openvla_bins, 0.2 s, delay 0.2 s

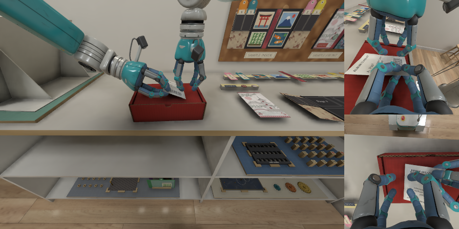R 49 -95 369, 0 79 61, -73 -41 54, 37, tips 0 -26 123, 26 0 123, 0 25 123, -26 0 123. L -20 -76 352, 90 39 21, 32 -25 -91, 4, tips 0 9 123, 11 0 119, 0 -9 122, -9 0 123. Base. Head 0 38. Camera 1057, 0 -79 -62

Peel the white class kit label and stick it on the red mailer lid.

128 128 128 128 128 128 76 128 128 128 128 128 128 128 128 128 128 128 128 128 128 128 128 128 128 36 128 128 128 127 128 129 128 128 128 127 128 128 128 128 128 128 128
